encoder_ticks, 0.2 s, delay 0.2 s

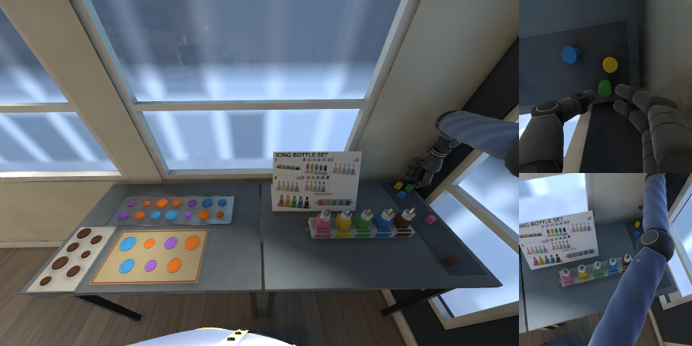R joints 93 33 -128 32 -69 31 93, 988 -653 863, 3 -2 -100, 100 3 3, 31, tips 0 -28 176, 15 26 178, -15 26 178. Torso joints 703. Base. Camera 142 12 1526, 73 17 -66, 23 -97 -1
3109,2422,587,2411,1267,2396,3109,31,0,-28,176,15,26,178,-15,26,178,703,0,0,2048

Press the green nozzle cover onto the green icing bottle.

3124,2431,567,2445,1290,2396,3138,31,0,-28,177,15,26,178,-15,26,178,696,0,0,2048
